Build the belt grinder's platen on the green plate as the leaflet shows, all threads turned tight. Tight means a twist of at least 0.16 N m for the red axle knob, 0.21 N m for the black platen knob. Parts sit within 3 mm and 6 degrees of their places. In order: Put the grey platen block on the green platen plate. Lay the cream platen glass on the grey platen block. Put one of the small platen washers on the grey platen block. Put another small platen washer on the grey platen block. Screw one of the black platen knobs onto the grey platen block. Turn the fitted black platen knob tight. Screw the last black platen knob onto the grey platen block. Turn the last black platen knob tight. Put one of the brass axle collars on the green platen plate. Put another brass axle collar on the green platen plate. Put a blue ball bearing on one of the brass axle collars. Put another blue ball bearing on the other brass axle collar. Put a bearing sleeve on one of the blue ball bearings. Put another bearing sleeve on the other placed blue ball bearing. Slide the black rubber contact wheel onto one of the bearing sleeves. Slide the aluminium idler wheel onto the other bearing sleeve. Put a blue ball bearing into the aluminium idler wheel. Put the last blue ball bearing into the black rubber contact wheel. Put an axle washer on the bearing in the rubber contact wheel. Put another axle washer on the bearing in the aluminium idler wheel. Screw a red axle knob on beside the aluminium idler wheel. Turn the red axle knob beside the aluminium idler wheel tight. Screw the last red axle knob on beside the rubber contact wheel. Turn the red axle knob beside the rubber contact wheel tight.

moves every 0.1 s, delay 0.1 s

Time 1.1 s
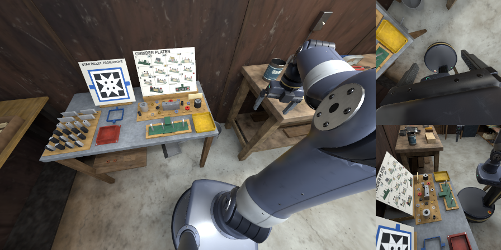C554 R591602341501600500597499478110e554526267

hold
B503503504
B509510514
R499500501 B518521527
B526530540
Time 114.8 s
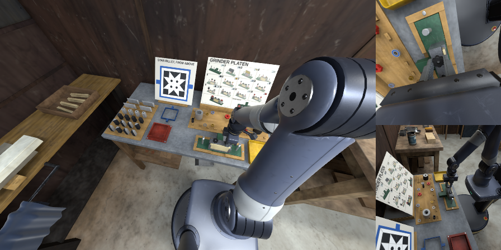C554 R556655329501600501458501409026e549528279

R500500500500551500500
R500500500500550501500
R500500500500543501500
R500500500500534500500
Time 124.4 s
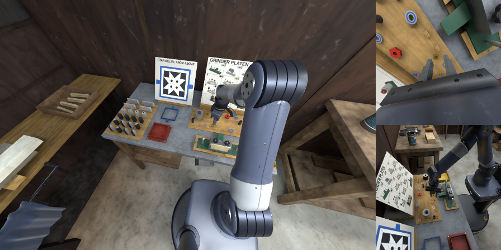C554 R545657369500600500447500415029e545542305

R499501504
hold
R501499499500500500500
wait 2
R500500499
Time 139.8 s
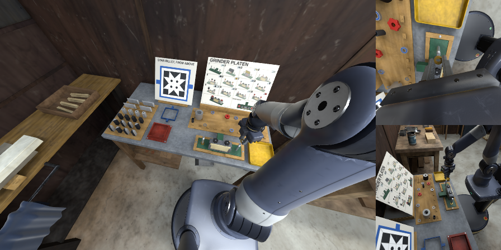C554 R573644326501600500520500402020e552526270

R501515500
R501516500
R500513500
R500508499
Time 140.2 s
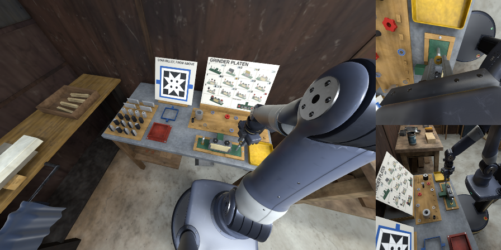C554 R573650326500600500520500402020e554527274

R500504499
hold
hold
hold
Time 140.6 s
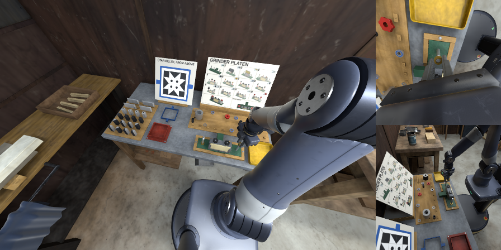C554 R573653326501600500520500402020e555528276

R501509500
R501520500
R500530500
R500535500
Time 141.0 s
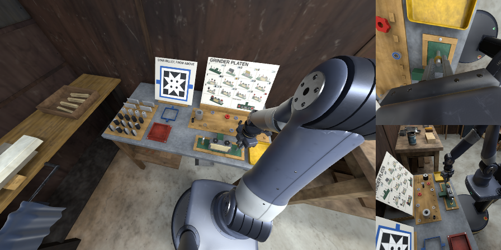C554 R573659326500600500520500402020e556529280

R500530500
R500519500501500500510
R500509499501500500508
hold
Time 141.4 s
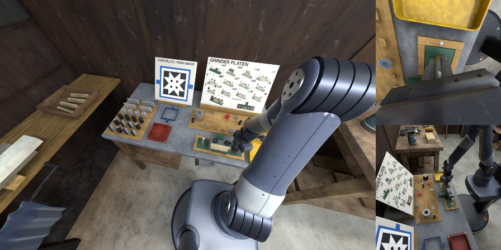C554 R573671326500600500520500402024e560535292

hold
R501498500
R501492500
R500483499
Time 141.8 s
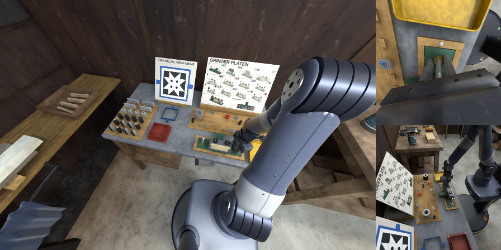C554 R573669326500600500520500402028e560535291

R500469499
R500459499
R500458500
R502463503500499500508
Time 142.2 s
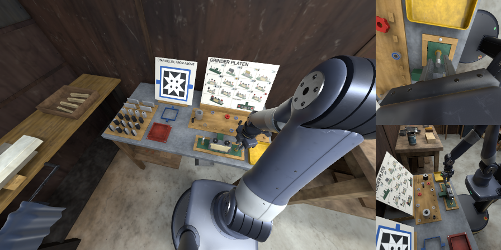C554 R573654326500600501520501402028e555528277

R507475511500496500500
R514489521499492500500
R521500532499488500500
R524507538500486500500
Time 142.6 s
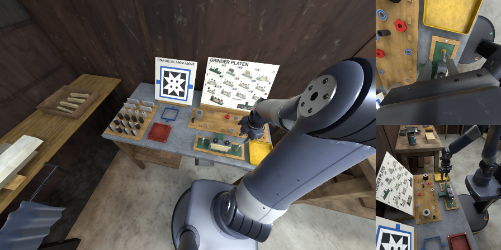C554 R577647333501600500529500404036e555528276

R526510541500485500500
R527511542501485500500
R527512542501485500500
R526513541500485500500
